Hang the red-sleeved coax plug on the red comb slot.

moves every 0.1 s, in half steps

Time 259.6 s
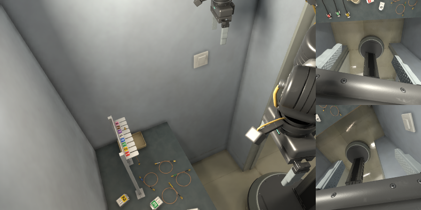C547 R547618448500600500490500600110e609560432 L554620312500600500490500599110e617563305

hold
B503500505
B512500519
L498500496 B522501537
R487504490 B531501552
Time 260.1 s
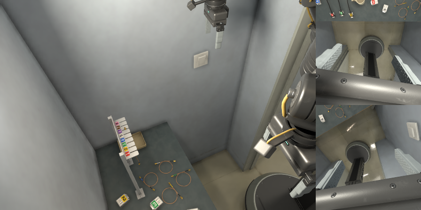C547 R537617438499600500483500598110e601560427 L554619303499600499482501598110e616563300

L488508486 B536502561
R490502487 B538502563
B535502559
B528501546
B519501532
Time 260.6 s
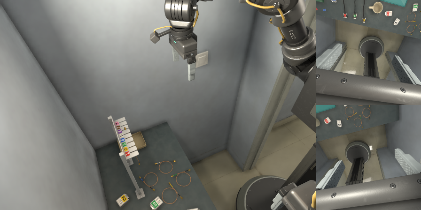C547 R507618399500600501463499593110e573560403 L552621270500600501462500593110e616563283

L510492513 B508500514
R508498516 L505494514
hold
R501500506
hold
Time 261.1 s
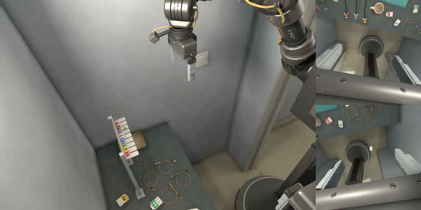C547 R508618399500600500462500592110e571560400 L554620271500600500461500592110e616563281

hold
hold
hold
hold
hold
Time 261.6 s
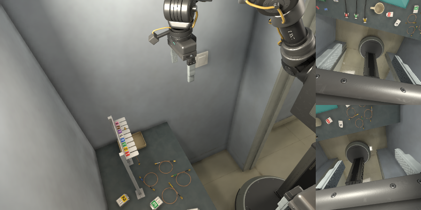C547 R507618398500600500462500592110e571560400 L553620270500600500461500592110e616563281

hold
R488510499498500503494
R475524496498500506481e500506480
R458542499496500512500e499510472
R444556501494500515467e490518467
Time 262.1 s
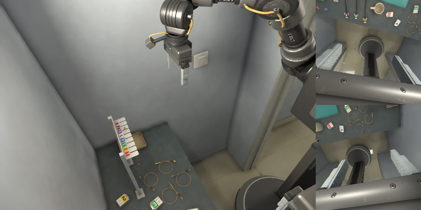C547 R502624398495600498462500592086e570561397 L553620270500600500461500592110e616563281

R432568504493500520500e475530464
R423576502492500521479
R419580504492500524500
R418580503491500526486e452558467
R419578501491500526500e446566469
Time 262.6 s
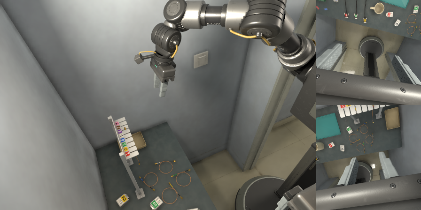C547 R482643399477597490462500592046e561571390 L553620270500600500461500592110e616563281

R420578500489498524489e444570478
R420578503490498523500e448564489
R420578503490500523492e449570492
R429570501492500521500e456564495
R439560501493500520497
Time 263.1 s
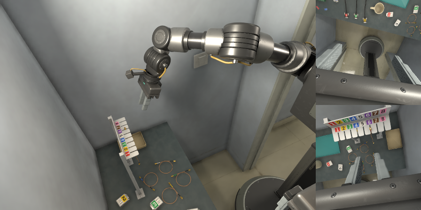C547 R463662399460590483461500592024e548588387 L553620270500600500461500592110e616563281

R454544501494500515500
R470530500494500511500
R486514499e490520497
hold
hold
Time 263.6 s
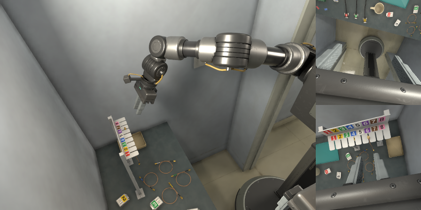C547 R458667400454587480461500592024e543595387 L553620270500600500461500592110e616563281

hold
R500500500
R497502500
R490510497
R476522492502502501500
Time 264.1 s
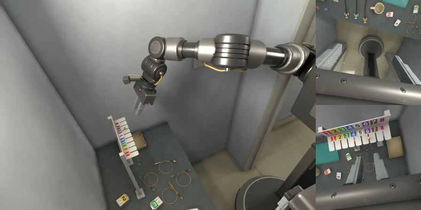C547 R456668399454587480461500592024e543596388 L553620270500600500461500592110e616563281

R458538486e474548508
R443552482500502500500e464568518
R440560480500502500500e464568525
R445560484
R461550486499502502500
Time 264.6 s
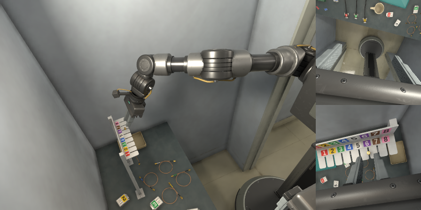C547 R443682395454587482463500593024e535610393 L553620270500600500461500592110e616563281

R474542491
R483530492
R488522493
R492512497
hold
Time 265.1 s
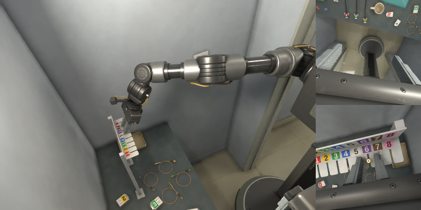C547 R439688393454587482463500593024e532617397 L553620270500600500461500592110e616563281

hold
R501498498500500500494
R501498498
hold
hold
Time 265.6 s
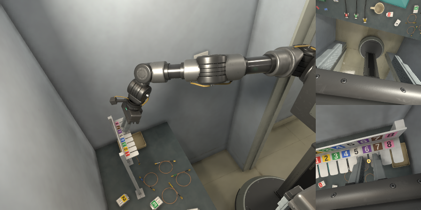C547 R440688393454587482463500593018e532618397 L553620270500600500461500592110e616563281

R500500500500500500494
hold
R502500501500500500496
hold
R500498500500500500497
